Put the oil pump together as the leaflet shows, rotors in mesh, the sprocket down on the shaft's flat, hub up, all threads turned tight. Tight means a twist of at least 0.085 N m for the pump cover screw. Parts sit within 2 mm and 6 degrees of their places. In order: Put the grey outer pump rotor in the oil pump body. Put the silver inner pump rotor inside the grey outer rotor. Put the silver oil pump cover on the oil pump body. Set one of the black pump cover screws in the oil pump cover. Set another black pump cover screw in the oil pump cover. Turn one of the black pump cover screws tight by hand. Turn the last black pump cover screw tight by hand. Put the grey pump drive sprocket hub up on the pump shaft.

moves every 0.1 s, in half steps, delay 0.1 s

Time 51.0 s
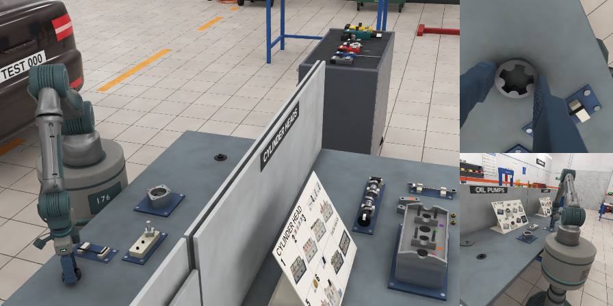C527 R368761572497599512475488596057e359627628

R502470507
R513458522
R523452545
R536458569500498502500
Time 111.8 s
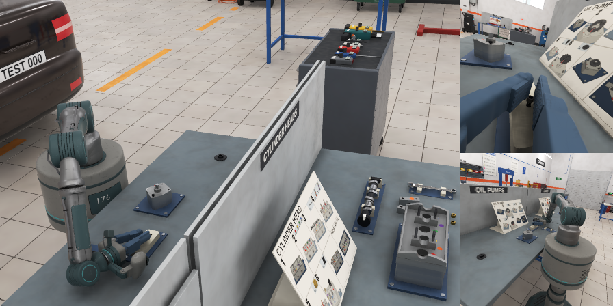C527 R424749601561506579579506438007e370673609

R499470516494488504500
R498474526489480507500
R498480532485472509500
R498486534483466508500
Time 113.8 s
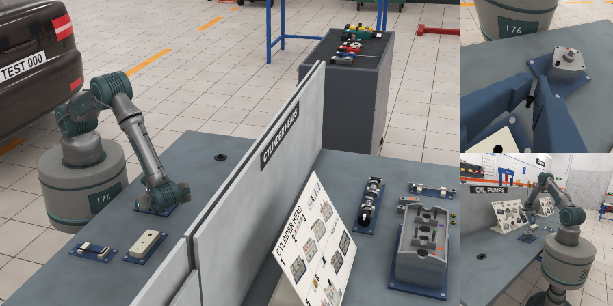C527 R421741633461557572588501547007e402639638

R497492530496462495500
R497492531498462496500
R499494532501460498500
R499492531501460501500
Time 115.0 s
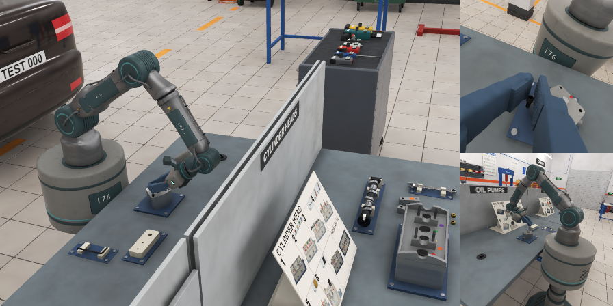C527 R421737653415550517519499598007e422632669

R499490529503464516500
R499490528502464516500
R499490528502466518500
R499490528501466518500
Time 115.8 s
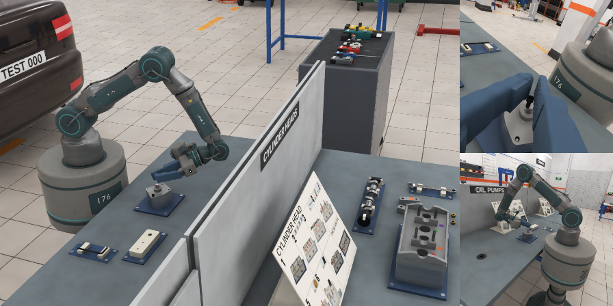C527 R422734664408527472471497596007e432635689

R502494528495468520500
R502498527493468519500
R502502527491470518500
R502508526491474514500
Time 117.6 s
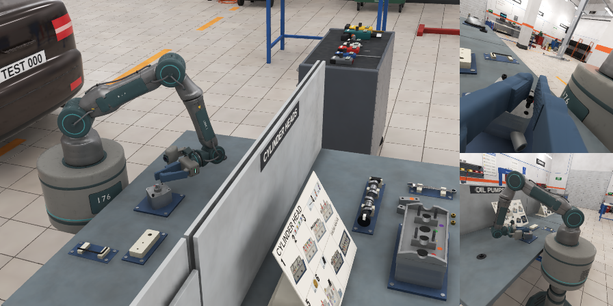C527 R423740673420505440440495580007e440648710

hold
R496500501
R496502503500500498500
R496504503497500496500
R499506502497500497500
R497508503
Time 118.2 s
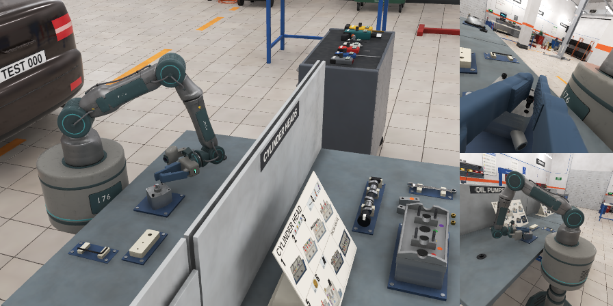C527 R423741674420506440440497580007e441649711

R496506502499500498500
R496506502
R497506499
R497508499
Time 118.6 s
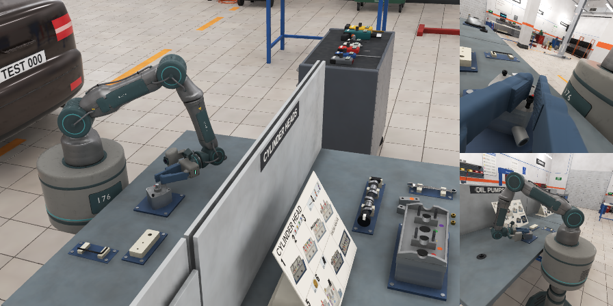C527 R423743674420506440440498580007e441651711

R497508499
hold
R497498499
hold
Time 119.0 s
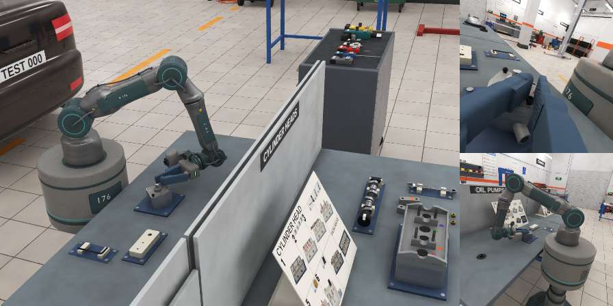C527 R423744674420506440440498580007e442651711

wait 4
R497498499500500500510
R497498499500500500509
hold
hold
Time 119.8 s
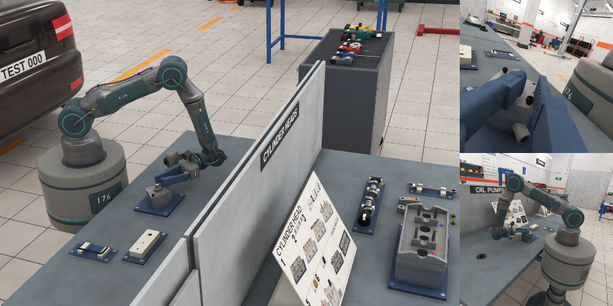C527 R423744674420506440440498580016e442651711

hold
R497498499
R497498502
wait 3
R497486499
R497476499501500497497
R496476500503502493500
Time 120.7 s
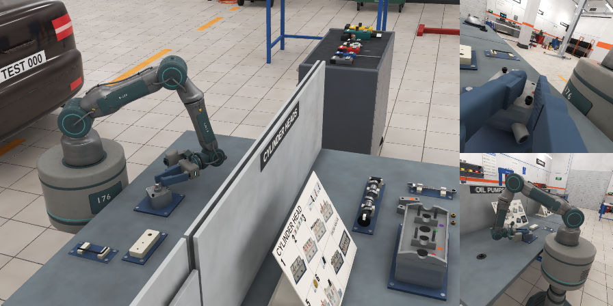C527 R423742674420506440440498580016e441649711

R497484502507504490500
R498488501513508481500
R497492503517512475500
R496492502519514469500
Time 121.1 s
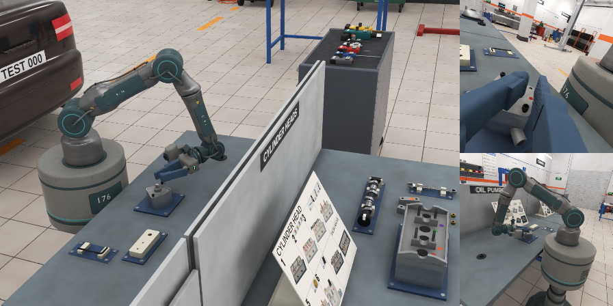C527 R422739675419519444443498582013e436639708

R498492503520514468500
R498492503519514467500
R498494503517514468500
R500494504516514465500
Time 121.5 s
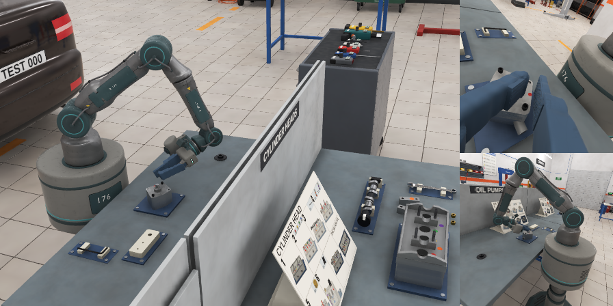C527 R422738675421545457452499588013e426625703

R497492505517514466500
R496492507516512465500
R496496505515512465500
R495500506514514465500
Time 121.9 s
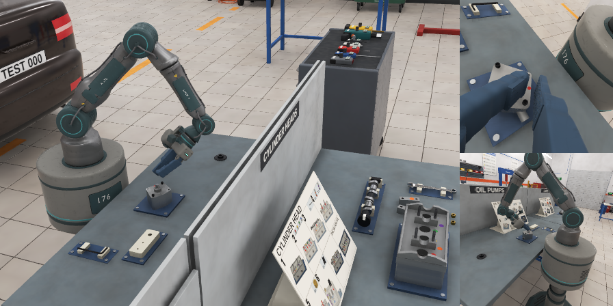C527 R422737676432568471460499592013e413613699

R495504507513514464500
R498508506512514464500
R499510504511512464500
R501512503510512463500
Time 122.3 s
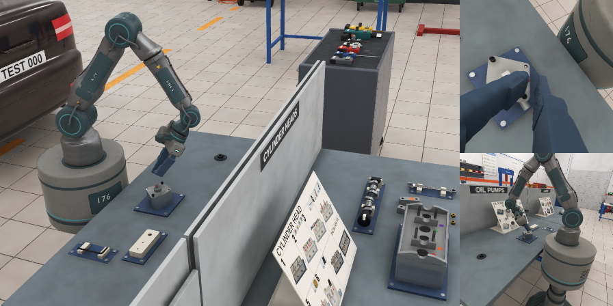C527 R422739677450585484470500595013e401604696

R501512503511514464500
R503510503510514463500
R503510503507512463500
R503510503506512462500
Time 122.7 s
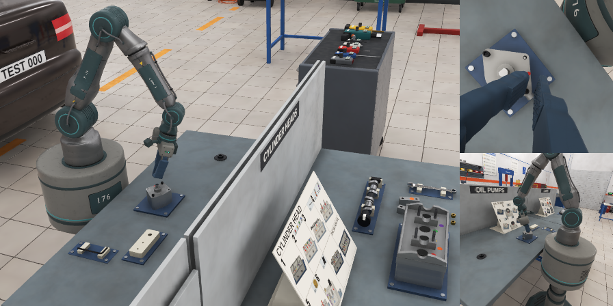C527 R423742678474596495479500598013e390599694

R504510503505512464500
R502508500505510470500
R502510500503508478500
R500514502502504488500
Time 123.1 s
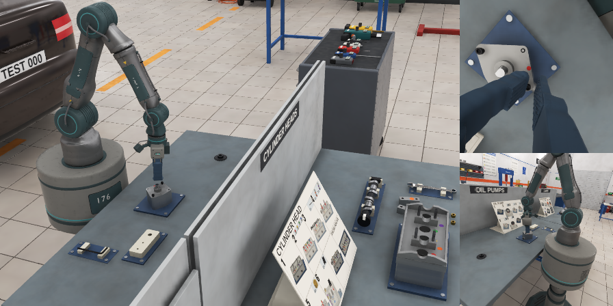C527 R424745678497600500487500599013e384597693

R498516502
R498510502500500498500
hold
hold
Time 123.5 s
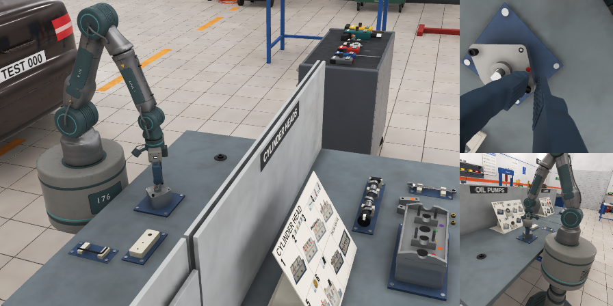C527 R424748678500600500488500599013e386598692

hold
R498502496
R499506494
R499504490
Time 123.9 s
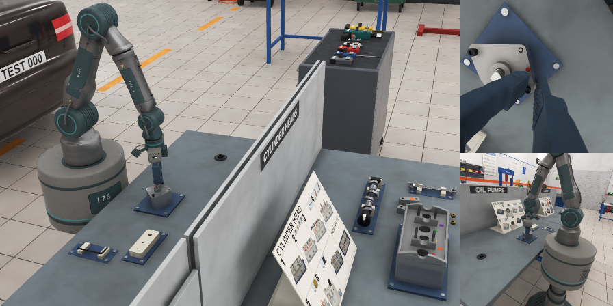C527 R424748678500600500488500599013e387598691

R501500488
R513498491
R527498495
R539498495
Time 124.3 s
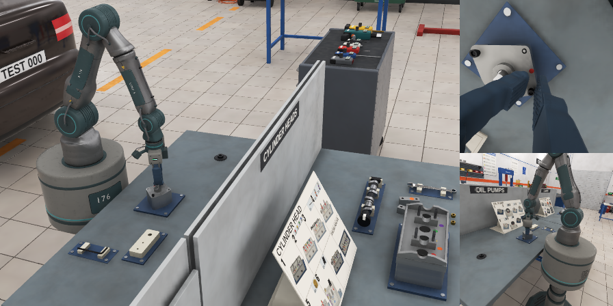C527 R425749677500600501488499599013e388598691

R539498497
R524498503
R501496506
R467496504
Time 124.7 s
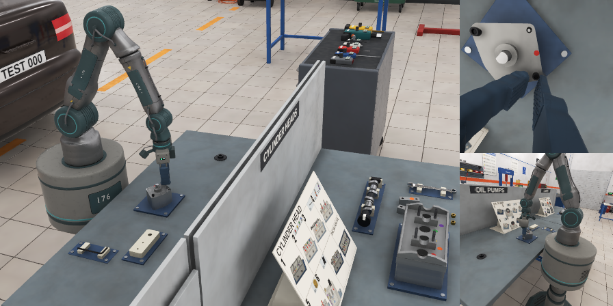C527 R431749678500600501488499599013e390600692

R446496500
R459498489
R490498485
R515498490
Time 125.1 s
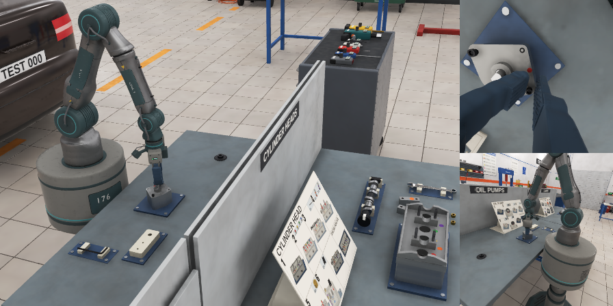C527 R424749677501600500488500599013e387598691

R533498494
R541498495
R539498497
R524498503
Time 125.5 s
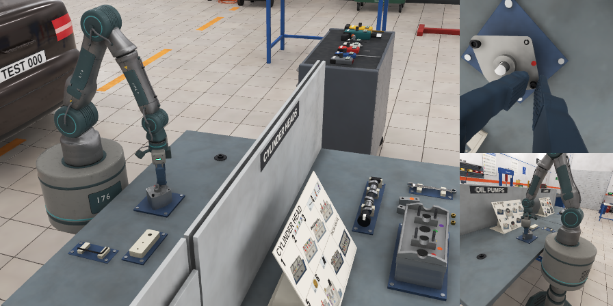C527 R429749678499600501488499599013e390600691

R503498506
R469498504
R446496500
R459496489
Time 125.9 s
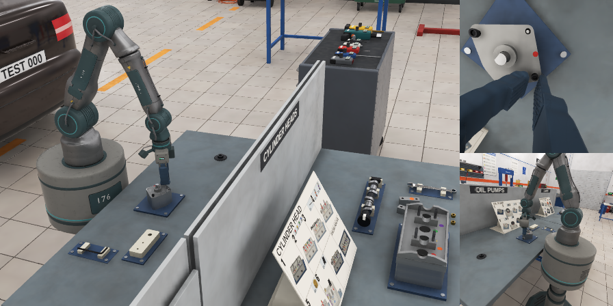C527 R427749678500600500488500599013e388598692

R490498485
R517500490
R533498494
R541498495
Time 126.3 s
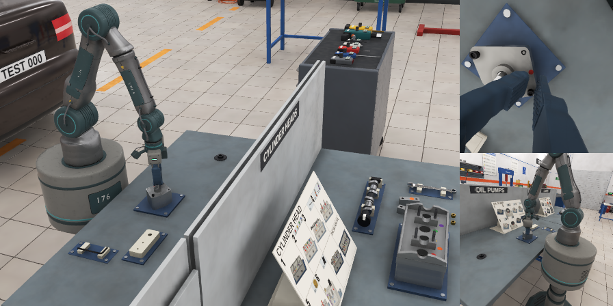C527 R425749677500600501487499599013e389599691

R539498497
R524498503
R503498506
R469496504
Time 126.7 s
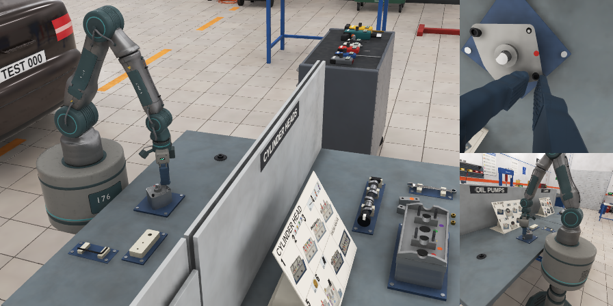C527 R431749678500600501488499599013e391600691

R446496500
R459496489
R490498485
R517500490
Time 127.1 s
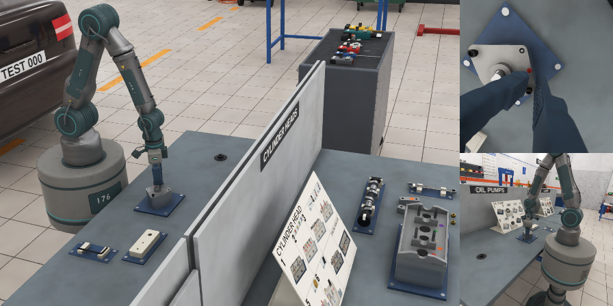C527 R423749677501600500488500599013e387598691

R533500494
R541498495
R541498497
R526498503
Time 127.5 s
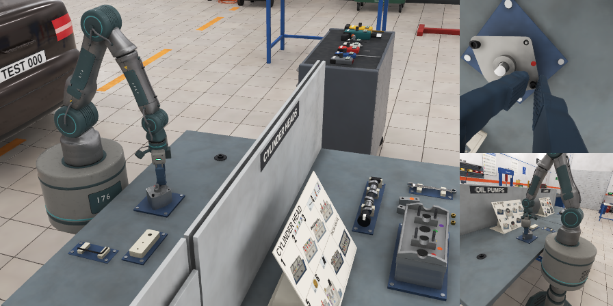C527 R429749678499600501488499599013e390600691

R503496506
R467496504
R446496500
R459498489
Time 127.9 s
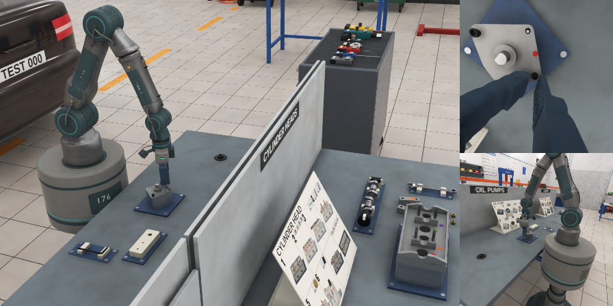C527 R429749678500600500488500599013e389599692

R490498485
R517498490
R533498494
R543498495
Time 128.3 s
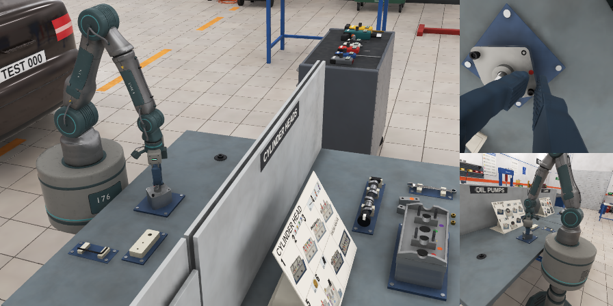C527 R425749677500600501487499599013e388599691

R539498497
R524498503
R503498506
R471498505
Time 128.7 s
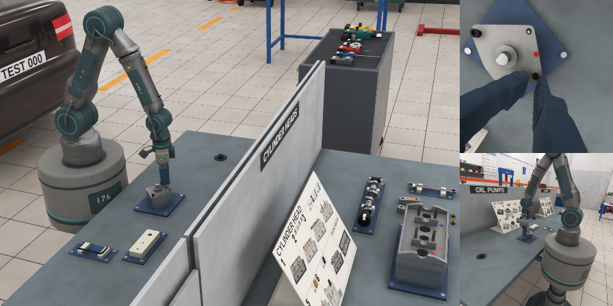C527 R431749678500600501488499599013e391600691

R446496498
R463496490
R496498483
R516500484
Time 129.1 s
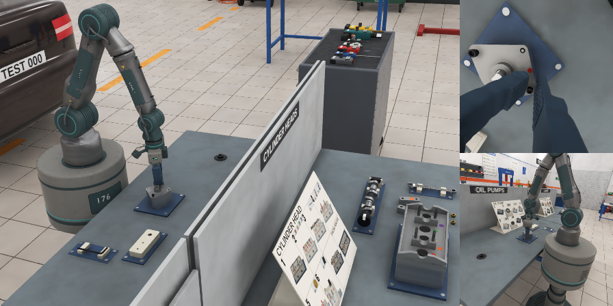C527 R424749677501600500488500599013e387598691

R525500481
R529498479
R531498478
hold
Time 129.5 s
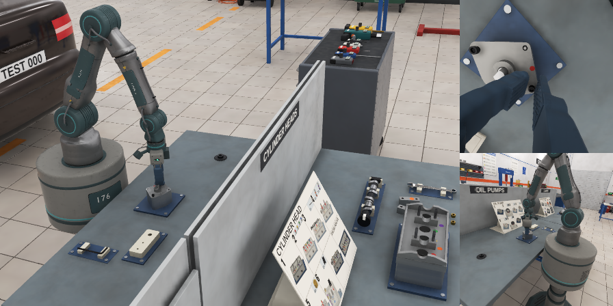C527 R426749677498600502487498599013e389599690

R523496477
hold
hold
hold
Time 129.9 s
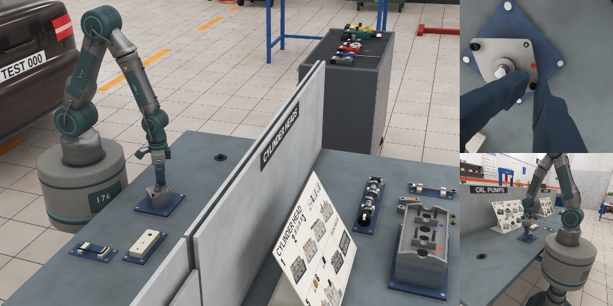C527 R426749677498600503487497599013e390600690

R526496473493518495500
R530496470493534495500
R529496468493540493500
R524496466494540494500
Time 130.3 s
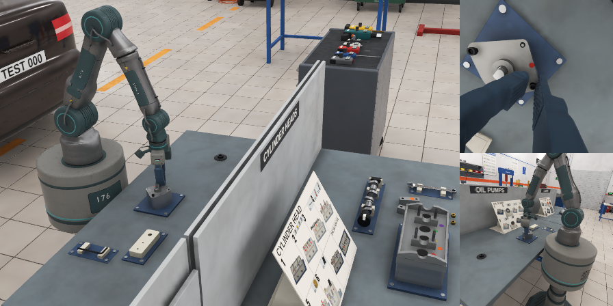C527 R427749678497600503502497600013e390600689

R520496467494540494500
R516496466491538495500
R513496467491524494500
R514496467
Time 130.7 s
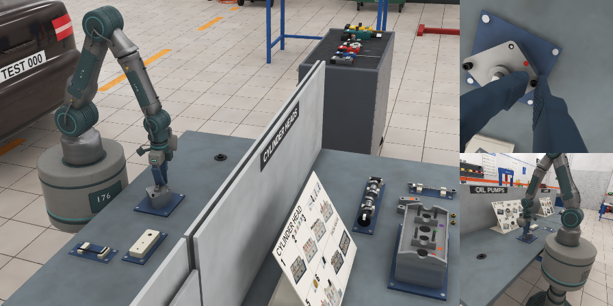C527 R428749677498600503529498596013e390600689

hold
hold
R507496477
R504496486
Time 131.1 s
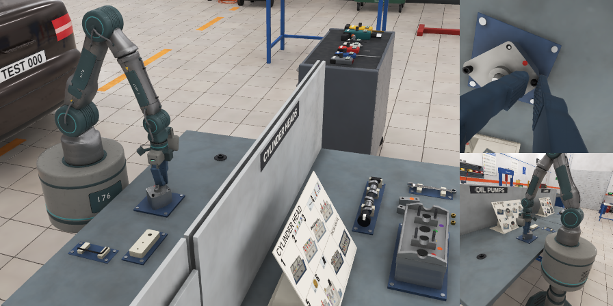C527 R428749677499600503531497595013e390600689

R503496495493500498500
R501494502
R499484504
R498470501
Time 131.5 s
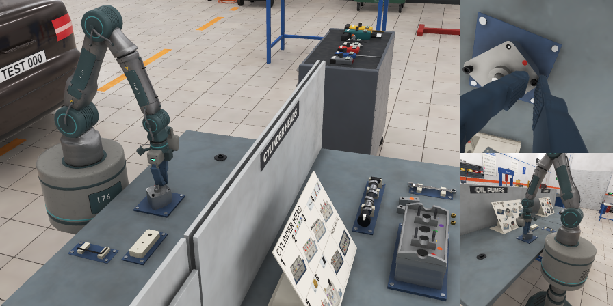C527 R429748677500600501531499595013e388599691

R493452492497498499500
R487444479498494501500
R475452455500490500500
R468472435500486500500
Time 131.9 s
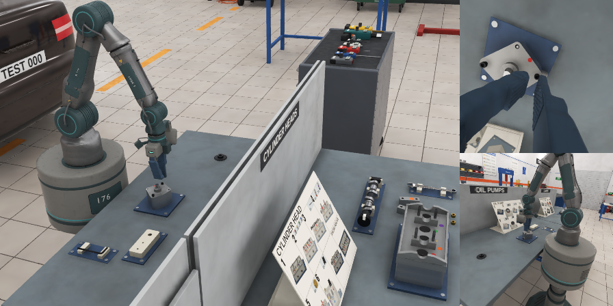C527 R427740675501600500529500596013e380595694

R463498425501484502500
R464520431499482502500
R473540451498486500500
R483550475498492500500
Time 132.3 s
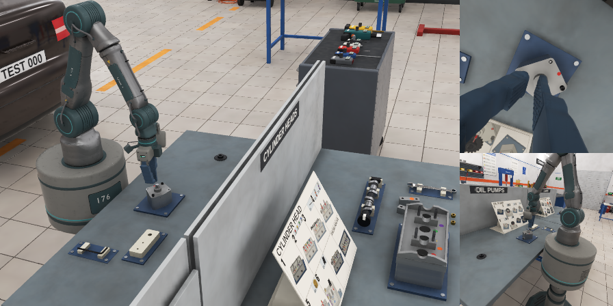C527 R421739661500600500517500598013e377595688

R491544491
R496528499
R498512500
hold
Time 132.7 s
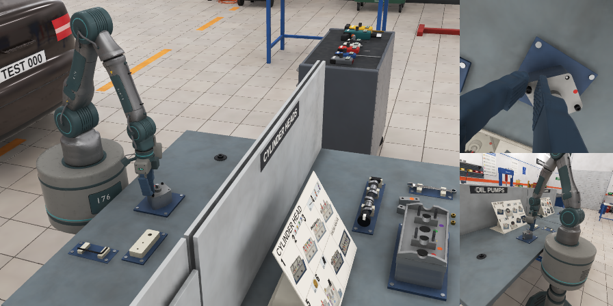C527 R419748657500600500514500599013e384599681

hold
hold
R497500494
R500500486
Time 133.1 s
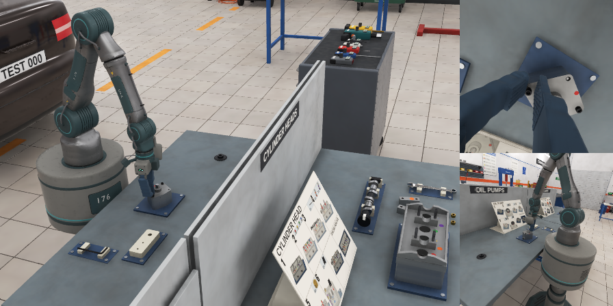C527 R419748657500600500514500599013e384599681

R512500486
R529498488
R539498487
R537498487
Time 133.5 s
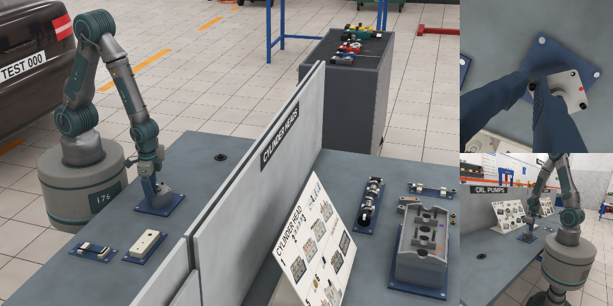C527 R423749656499600500514500599013e387601680

R522498497
R503498506
R469498513
R447496514
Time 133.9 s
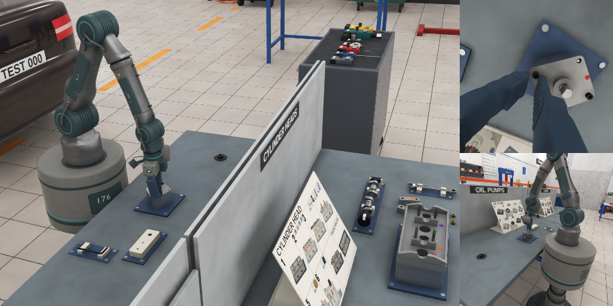C527 R424749656500600500514500599013e387600681

R458496500
R484498488
R512500486
R531500488
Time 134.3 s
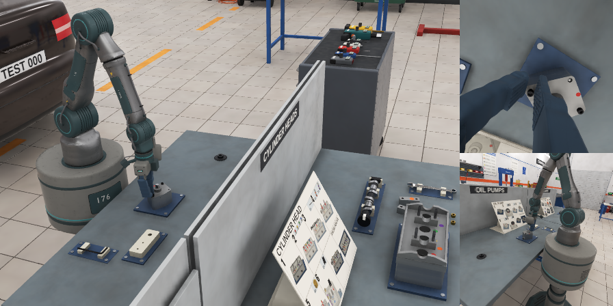C527 R418749656500600500514500599013e384599681

R540498484
R537498487
R524498497
R503496506
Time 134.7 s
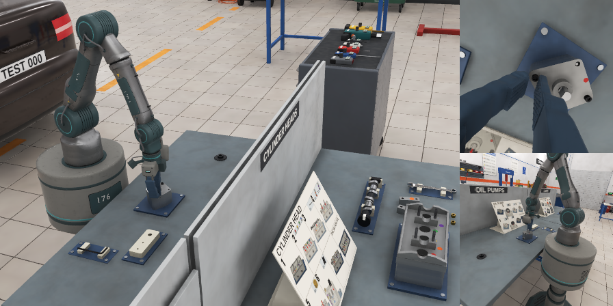C527 R426749655500600500514500599013e388601680

R469496513
R447496514
R460498500
R486498488
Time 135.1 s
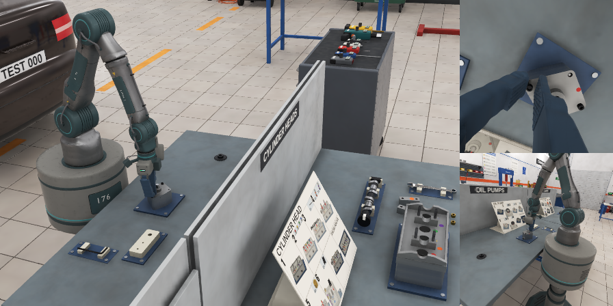C527 R418749657501600499514500599013e384599681

R512498486
R530498486
R539498487
R539498487
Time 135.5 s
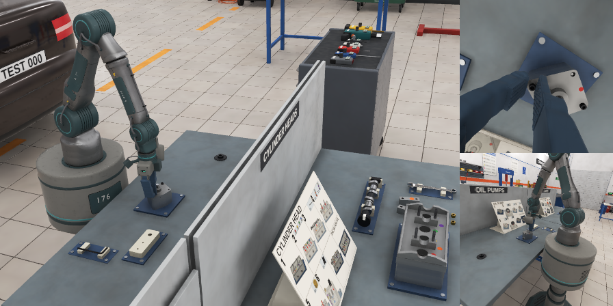C527 R423749656499600501514500599013e386601680

R524498497
R503498506
R469498513
R447496514
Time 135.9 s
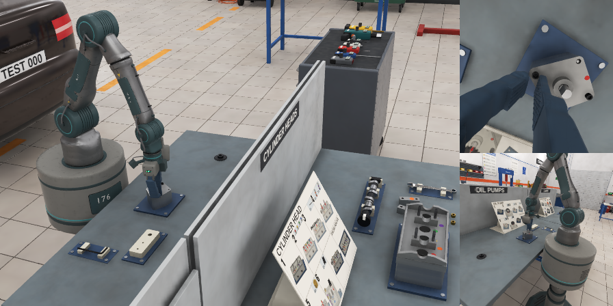C527 R423749656500600500514500599013e386600681

R460496500
R486498488
R514498486
R531498488
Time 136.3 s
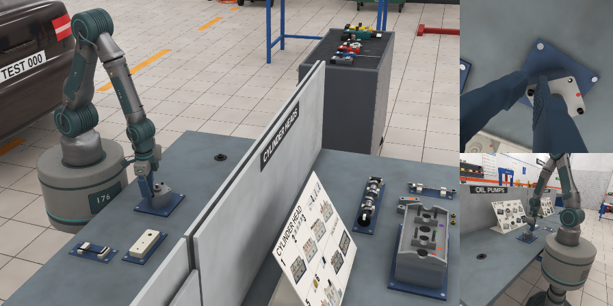C527 R418749656500600500514500599013e384599680

R540498484
R537498487
R524498497
R503498506
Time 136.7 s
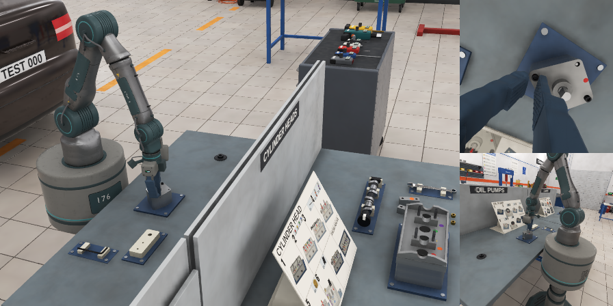C527 R426749655500600500514500599013e388601680

R469498513
R447496514
R460496500
R486498488
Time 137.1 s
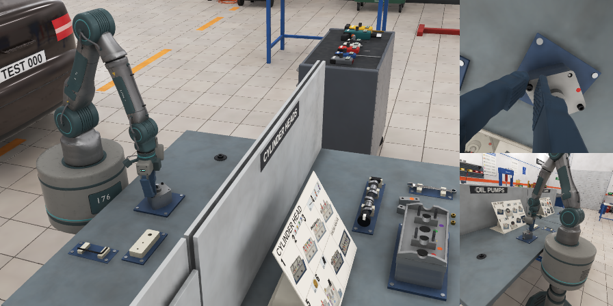C527 R418748657501600499514500599013e384599681

R514500486
R531500488
R538498487
R537498487
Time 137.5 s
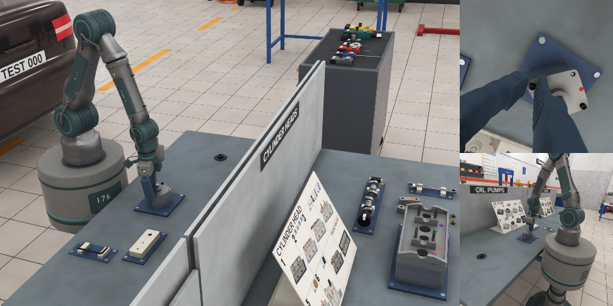C527 R423749656500600501514500599013e387601680

R522496497
R505496505
R471496512
R447498512
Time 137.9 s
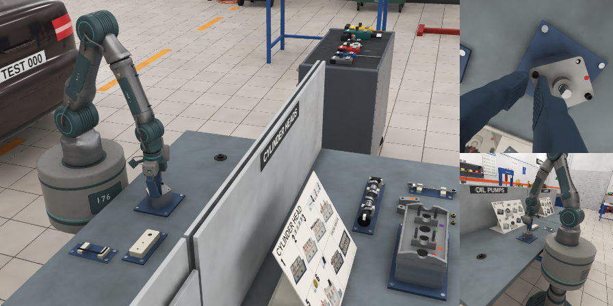C527 R423749656500600500514500599013e386600681

R463496497
R491498483
R511500480
R519500475
